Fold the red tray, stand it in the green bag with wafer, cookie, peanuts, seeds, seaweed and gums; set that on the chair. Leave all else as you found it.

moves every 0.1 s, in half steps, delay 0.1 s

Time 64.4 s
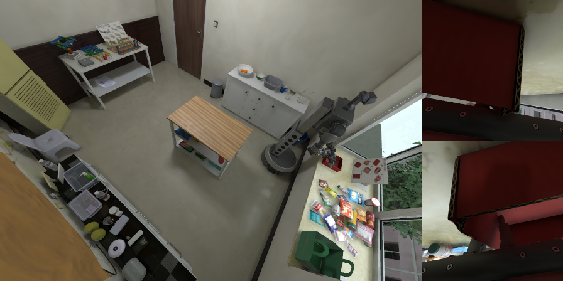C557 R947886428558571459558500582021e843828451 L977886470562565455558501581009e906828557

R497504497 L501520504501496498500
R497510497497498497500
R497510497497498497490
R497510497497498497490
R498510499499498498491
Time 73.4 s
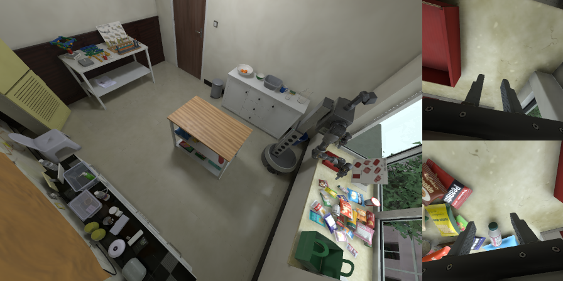C557 R921865382521596481568500574072e851826438 L989866493523595480559503581032e921828553

R433508382510510515500
R435532391519510522500
R441550407527508524500
R462538444520504516500
R485514479
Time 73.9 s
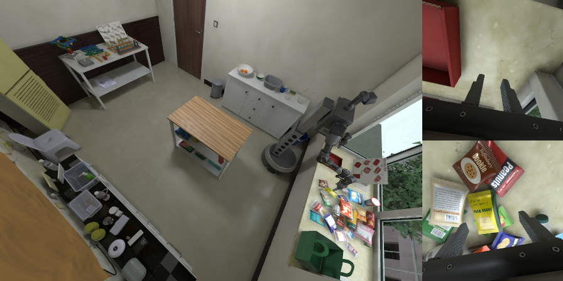C557 R904871354505600494573501568095e859819420 L989866493523595480559503581032e921828553

R498500499499500502500
R501498502
hold
hold
hold
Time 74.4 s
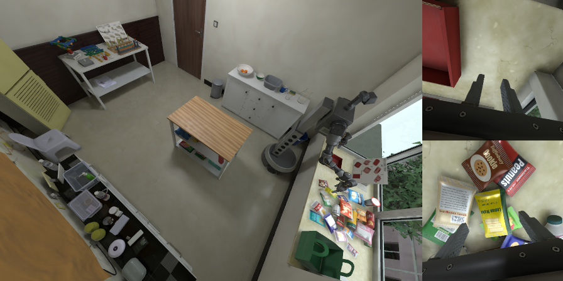C557 R903873351502600497574500568095e860818417 L989866493523595480559503581032e921828553

R499544502503506503500 L500500500
R501582502505510504500
R503580503503508503500
R502550501500504500500
R500532500
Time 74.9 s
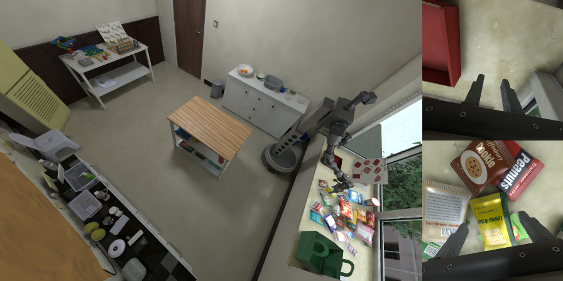C557 R903885351500600500577500564095e865816416 L989866493523595480559503581032e921828553

R499522502
R500510500500500500500
hold
hold
R499502502500500500460
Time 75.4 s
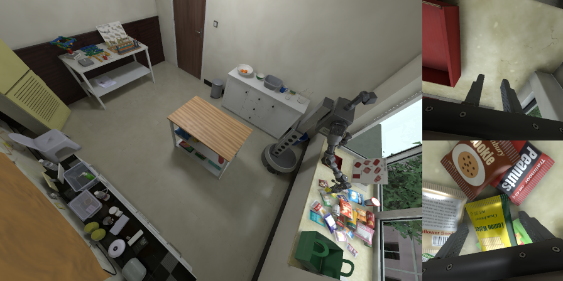C557 R903890351500600500577500563095e866815416 L989866493523595480559503581032e921828553

R499502502500500500460
R500500500500500500460
R500500500500500500460
R500500500500500500460
R500500500500500500490
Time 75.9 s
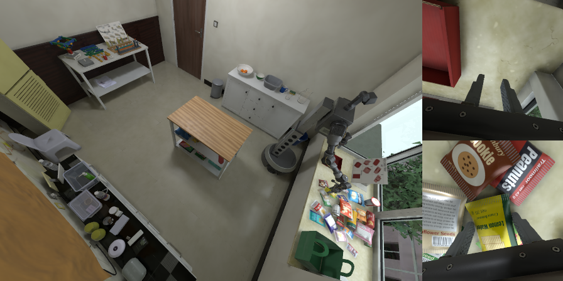C557 R903890351500600500577500563064e866815416 L989866493523595480559503581032e921828553

R500500500500500500490
R500500500500500500490
R500500500500500500490
R500500500500500500490
R500498500500500500490
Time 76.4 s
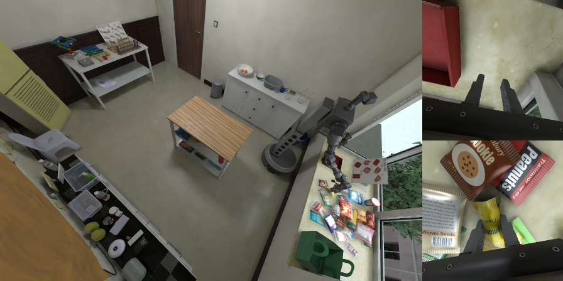C557 R903891351500600500577500563029e866815416 L989866493523595480559503581032e921828553

R500498500500500500490
R500500500500500500490
R500500500500500500493
R500500500500500500490
hold
